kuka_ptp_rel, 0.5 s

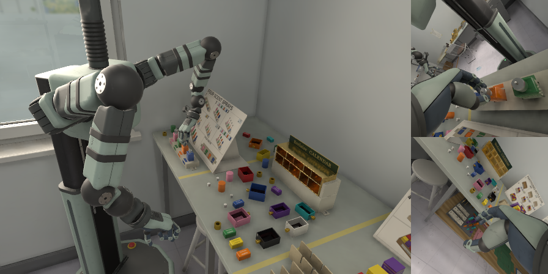R joints 119 9 -30 128 -57 18 -76, 383 -239 100, 0 -1 -100, 74 68 -1, 48, tips 13 9 105, 20 69 105, 6 70 105, -8 33 55. L joints 118 30 -49 126 -50 -26 -155, 199 341 85, 6 -2 -100, 25 97 0, 12, tips 13 -27 104, 20 -52 105, 5 -51 104, -8 -36 47. Torso joints 812. Base. Camera 678 -715 708, -30 84 -46, 94 35 2

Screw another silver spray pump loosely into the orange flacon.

R: PTP_REL {A1 -0.02, A2 0.09, A3 -0.05, A4 0.03, A5 -0.06, A6 -0.01, A7 -0.14}
R: GRIP(48.4)
L: PTP_REL {A1 1.77, A2 -1.06, A3 -1.79, A4 1.30, A5 -0.34, A6 -1.02, A7 -0.25}
L: GRIP(16.0)
L: SET_thumb({thumb_x -2.2, thumb_y 13.8, thumb_z 3.3})
L: SET_index({index_x 2.1, index_y -10.4, index_z 2.3})
L: SET_middle({middle_x 0.0, middle_y -5.2, middle_z 0.3})
